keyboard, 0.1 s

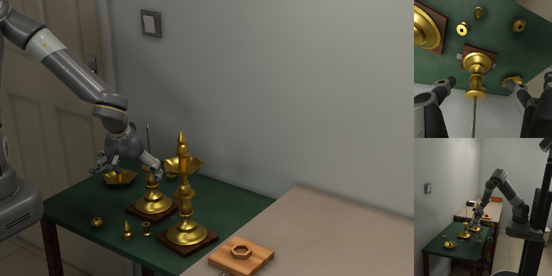R -239 840 1622, 12 91 41, -93 -4 37, 109, tips 0 -71 176, 30 124 157, 0 61 178, -30 125 157. Base. Camera 1002, -1 41 91, 100 3 0

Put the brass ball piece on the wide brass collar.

> a6 f3 s4 q4 x19 thumb 0 2 0 middle 0 -4 0
